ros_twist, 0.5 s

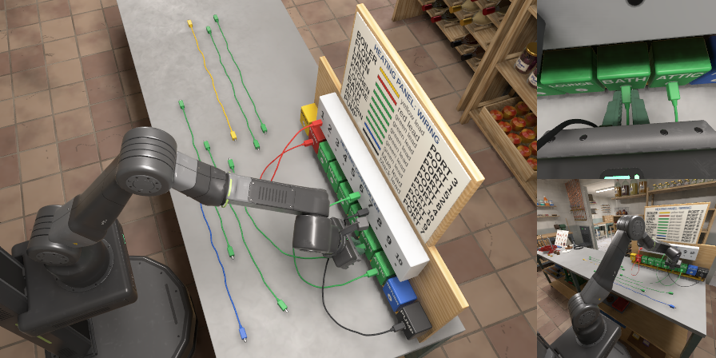R 742 -267 95, 62 -1 -79, -1 -100 0, 13. Base. Camera 377 -622 1178, 18 49 -85, 94 -35 0

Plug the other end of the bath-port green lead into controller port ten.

twist: {linear: {x: -0.008, y: 0.000, z: 0.011}, angular: {x: 0.00, y: 0.01, z: 0.00}}
gripper: {position: 0.026}
cmd_vel: {linear: {x: 0.001, y: 0.000}, angular: {z: 0.001}}
